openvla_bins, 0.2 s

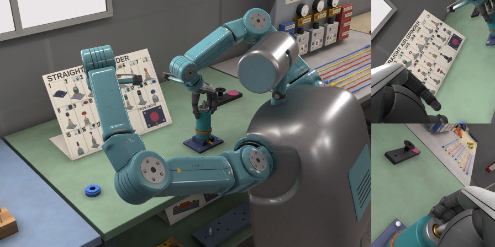R 63 -38 1609, 2 88 48, 73 -34 60, 44, tips 16 17 125, 24 76 125, 6 76 125. L -198 -15 1223, 1 88 48, 19 47 -86, 3, tips 15 -34 124, 16 -60 126, 6 -44 74. Base. Camera 861, -1 -88 -48

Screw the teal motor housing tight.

128 128 128 128 135 132 76 128 128 128 128 128 128 128 128 128 128 128 128 128 128 128 9 128 128 128 128 128 128 128 128 128 128 128 128
